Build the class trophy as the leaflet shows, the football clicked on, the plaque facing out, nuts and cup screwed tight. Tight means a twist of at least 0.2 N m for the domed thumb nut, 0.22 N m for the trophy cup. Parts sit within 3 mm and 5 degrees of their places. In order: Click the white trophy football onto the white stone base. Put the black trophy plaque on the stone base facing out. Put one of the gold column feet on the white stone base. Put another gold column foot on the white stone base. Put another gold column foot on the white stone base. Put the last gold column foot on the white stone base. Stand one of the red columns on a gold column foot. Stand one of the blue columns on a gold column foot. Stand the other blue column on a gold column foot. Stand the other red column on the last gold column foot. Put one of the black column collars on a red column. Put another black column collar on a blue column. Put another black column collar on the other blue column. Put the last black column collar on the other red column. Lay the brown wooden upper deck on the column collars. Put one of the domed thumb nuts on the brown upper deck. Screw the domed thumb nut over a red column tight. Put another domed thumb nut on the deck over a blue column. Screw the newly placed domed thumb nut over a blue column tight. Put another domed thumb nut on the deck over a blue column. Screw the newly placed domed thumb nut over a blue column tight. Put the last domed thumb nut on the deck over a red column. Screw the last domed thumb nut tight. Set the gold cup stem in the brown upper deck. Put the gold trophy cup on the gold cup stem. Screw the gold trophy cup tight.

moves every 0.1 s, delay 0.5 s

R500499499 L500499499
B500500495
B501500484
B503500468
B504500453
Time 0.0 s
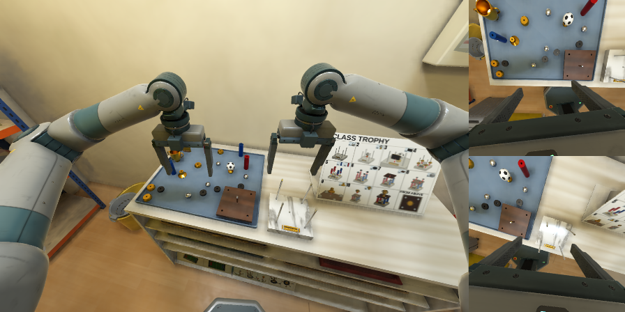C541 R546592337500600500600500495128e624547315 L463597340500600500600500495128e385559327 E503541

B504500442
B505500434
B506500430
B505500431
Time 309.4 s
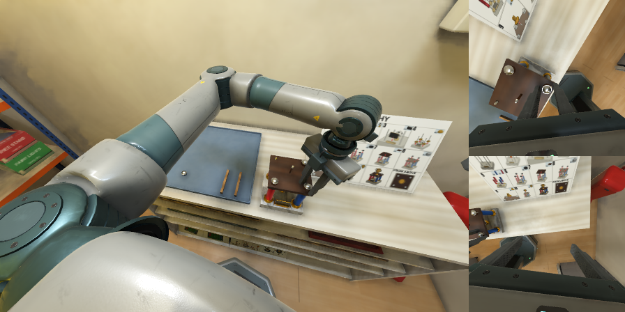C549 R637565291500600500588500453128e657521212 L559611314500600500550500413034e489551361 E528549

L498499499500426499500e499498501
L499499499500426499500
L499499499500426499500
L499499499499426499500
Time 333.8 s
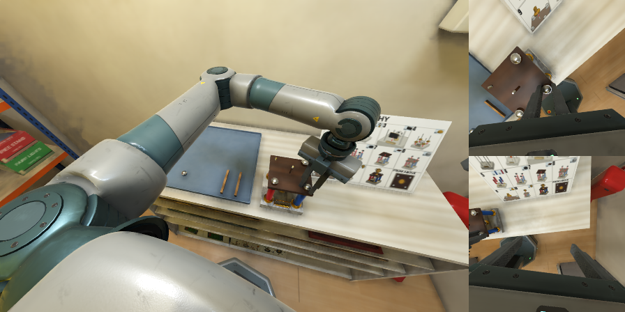C549 R637565291500600500588500453128e657521212 L559612314500600500560500420024e488552361 E528549

hold
L498499499500510500500
L498499499500520500500
L498499499500528500500
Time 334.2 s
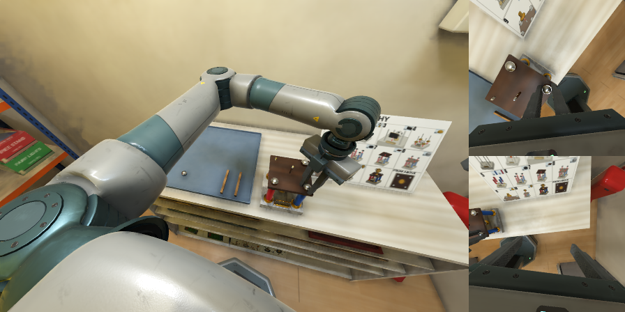C549 R637565291500600500588500453128e657521212 L559612314500600500550500413024e489552361 E528549

L499499500501532500500
L499499500501533500500
L499499500500533500500
L499499499500533500500
L498499499500532500500
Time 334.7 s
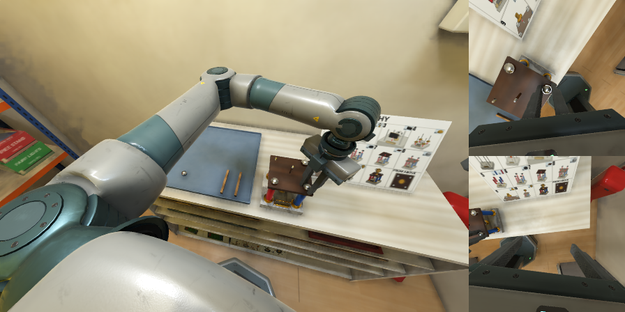C549 R637565291500600500588500453128e657521212 L559612314500600500543500410024e489552361 E528549

L498499499500524500500
hold
hold
hold
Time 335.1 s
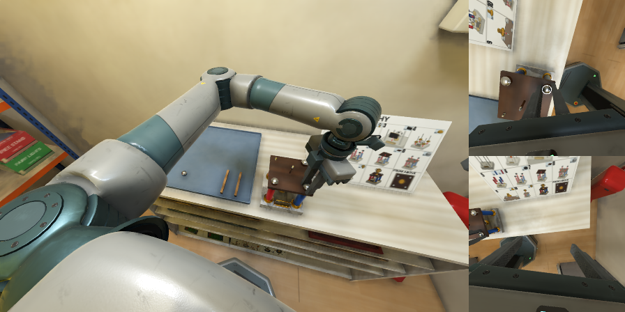C549 R637565291500600500588500453128e657521212 L559612314500600500510500400024e489552361 E528549

hold
hold
L499499499500500500514
L499499499500500500511
